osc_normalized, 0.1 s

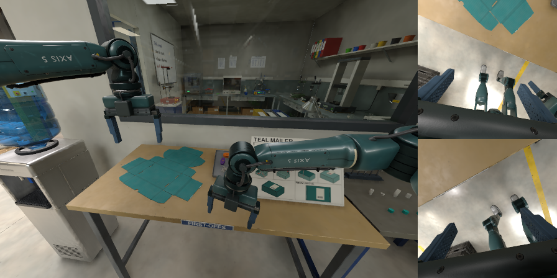R 400 -73 166, 3 8 -100, -38 -92 -8, 110. L 499 191 379, 0 0 -100, 0 -100 0, 110. Base. Head -2 25. Camera 121 -3 549, 91 -3 -42, -3 -100 0

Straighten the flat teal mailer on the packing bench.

[0.000, 0.000, 0.000, 0.000, 0.000, 0.000, -1.00, 0.000, 0.000, 0.000, 0.000, 0.000, 0.000, -1.00, 0.042, 0.059, -0.009, 0.000, 0.000]
